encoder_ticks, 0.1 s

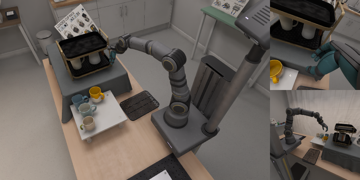R joints 47 10 -25 92 7 45 38, 268 -452 396, 41 8 -91, -21 -96 -18, 26, tips 13 20 104, 18 59 105, 3 59 105. Torso joints 586. Base. Camera 543 400 1095, -31 -60 -74, -88 47 -1
2581,2166,1769,3096,2130,2557,2482,26,13,20,104,18,59,105,3,59,105,586,0,0,2048

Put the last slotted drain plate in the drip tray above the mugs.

2685,2163,1756,3200,2316,2579,2364,26,13,20,104,18,59,105,3,59,105,586,0,0,2048
